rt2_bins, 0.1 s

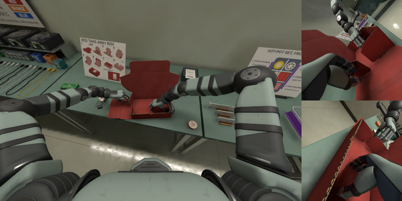R 474 -47 839, -1 -11 -99, 20 97 -11, 65, tips 13 0 104, 18 78 105, 3 77 105, -11 79 102. L 528 173 872, 10 -40 -91, -17 90 -41, 13, tips 13 -27 104, 18 -52 105, 3 -52 106, -11 -53 102. Base. Head 0 54. Camera 124 0 1431, 59 0 -81, 0 -100 0

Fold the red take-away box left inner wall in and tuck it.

0 128 128 128 128 128 128 33 128 128 128 128 128 128 128 128 128 128 128 128 126 117 128 126 128 140 213 128 128 128 128 128 128 128 128 128 128 128 128 128 128 128 128 128
